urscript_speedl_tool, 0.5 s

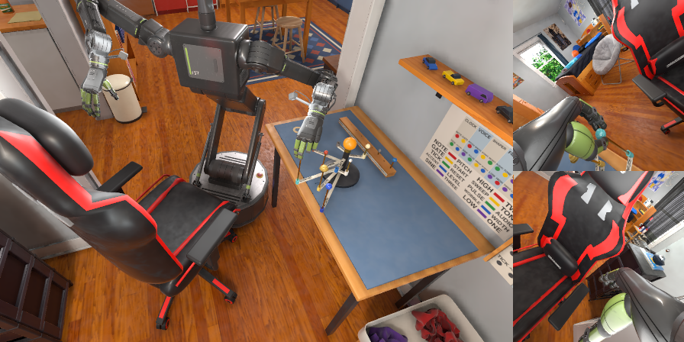R -576 615 900, 0 100 0, -30 0 -95, 96, tips 15 -12 123, 21 106 124, 4 106 125, -13 107 122, -28 104 102. L 154 700 718, -9 98 -20, 41 22 88, 14, tips 15 -30 124, 24 -56 125, 6 -62 125, -10 -42 57, -22 -41 52. Base. Camera 1604, 0 74 67, 100 1 0

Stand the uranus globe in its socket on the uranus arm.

speedl(in_tool([0.000, 0.000, 0.000, 0.00, 0.00, 0.00]), a=5) # right
rq_move(0) # right
set_thumb([0.000, 0.000, 0.000]) # right
set_index([0.000, 0.000, 0.000]) # right
set_middle([0.000, 0.000, 0.000]) # right
set_ring([0.000, 0.000, 0.000]) # right
set_little([0.000, 0.000, 0.000]) # right
speedl(in_tool([-0.003, 0.002, 0.017, 0.00, 0.00, 0.00]), a=5) # left
rq_move(255) # left
set_thumb([0.000, 0.000, 0.000]) # left
set_index([0.000, 0.000, 0.000]) # left
set_middle([0.000, 0.000, 0.000]) # left
set_ring([0.000, 0.000, 0.000]) # left
set_little([0.000, 0.000, 0.000]) # left
set_base([0.000, 0.000, 0.000])
